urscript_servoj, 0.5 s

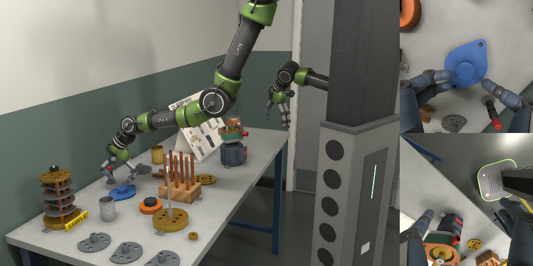R joints -23 -22 127 -22 -70 -146, 368 -141 202, 1 0 -100, -98 18 -1, 120, tips 0 -69 145, 12 68 147, -12 68 146. L joints 35 17 60 -16 -40 -154, 515 546 56, 0 -1 -100, 62 78 0, 50, tips 0 34 131, 12 -33 132, -12 -33 132. Torso joints 816. Base. Camera -717 1000 646, 79 -53 -30, -57 -82 -3
servoj([-0.3985, -0.3891, 2.2112, -0.3821, -1.2260, -2.5453]) # right
rq_move(13) # right
set_thumb([0.000, -0.069, 0.145]) # right
set_index([0.012, 0.068, 0.147]) # right
set_middle([-0.012, 0.068, 0.146]) # right
servoj([0.6061, 0.3001, 1.0556, -0.2860, -0.7003, -2.6904]) # left
rq_move(154) # left
set_thumb([0.000, 0.034, 0.131]) # left
set_index([0.012, -0.033, 0.132]) # left
set_middle([-0.012, -0.033, 0.132]) # left
set_torso([0.816])
set_base([0.000, 0.000, 0.0000])

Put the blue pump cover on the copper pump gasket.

rq_move(12) # right
set_index([0.012, 0.067, 0.147]) # right
servoj([0.6058, 0.3137, 0.9979, -0.3047, -0.6558, -2.6688]) # left
rq_move(153) # left
